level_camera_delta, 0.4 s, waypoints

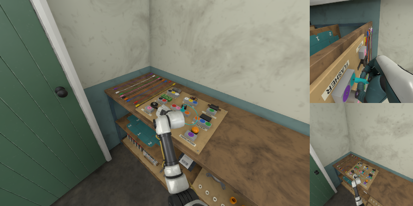R 80 519 544, 38 67 64, -83 -4 55, 1, tips 17 34 106, 19 56 109, 7 45 63, -10 43 57, -22 42 51. Base. Head -16 34. Camera 560, 1 61 79, 100 -2 0

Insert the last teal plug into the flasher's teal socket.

R501514500500500500499t502519488i505480485m500500498r500500499l500501500 B500500500
